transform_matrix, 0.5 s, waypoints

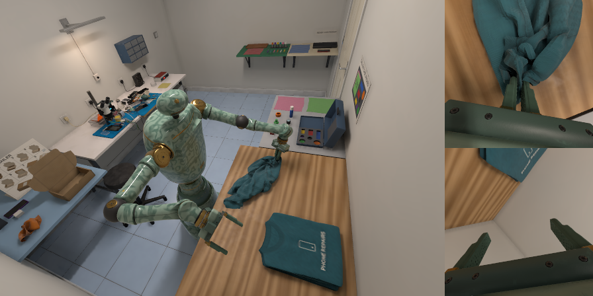R 550 -477 1094, 90 -8 -43, 32 79 52, 110. L 606 238 843, -18 -29 -94, -85 53 0, 9. Base. Camera 742 -780 1884, -35 66 -67, 93 35 -14
right matrix: -0.303 0.320 0.898 0.550 0.606 0.792 -0.078 -0.477 -0.735 0.520 -0.434 1.094; gripper: 0.110
left matrix: -0.496 -0.850 -0.177 0.606 -0.800 0.526 -0.288 0.238 0.338 -0.001 -0.941 0.843; gripper: 0.009
base: 0.000 0.000 0.000

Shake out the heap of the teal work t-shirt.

right matrix: -0.236 -0.374 0.897 0.591 0.497 0.747 0.442 -0.333 -0.835 0.550 0.010 1.141
left matrix: -0.497 -0.849 -0.177 0.607 -0.799 0.528 -0.287 0.238 0.337 -0.001 -0.941 0.843; gripper: 0.006
base: 0.000 -0.001 -0.001
